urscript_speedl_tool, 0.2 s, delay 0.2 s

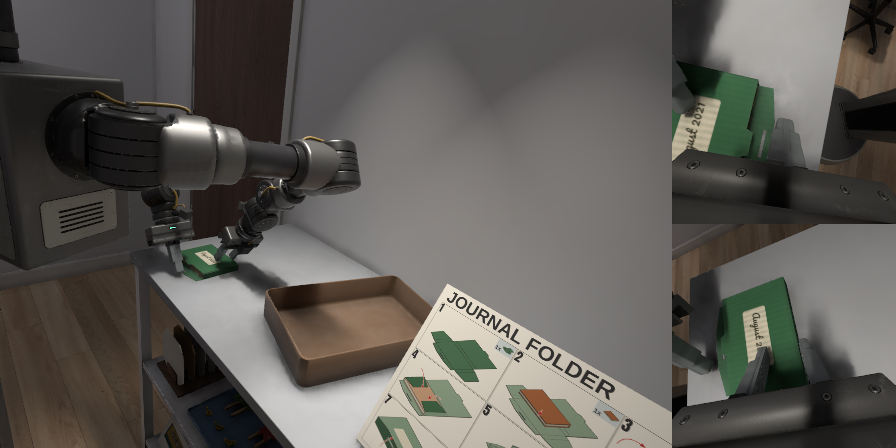R -249 529 1035, -50 81 31, 69 16 70, 40. L -351 538 946, 36 86 -35, -70 0 -71, 0. Base. Camera 561, 5 35 94, 99 -14 0

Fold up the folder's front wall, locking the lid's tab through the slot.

speedl(in_tool([0.000, 0.000, 0.000, 0.00, 0.00, 0.00]), a=5) # right
rq_move(165) # right
speedl(in_tool([-0.001, -0.002, 0.002, 0.00, 0.00, 0.00]), a=5) # left
rq_move(254) # left
set_base([0.000, 0.000, 0.00])
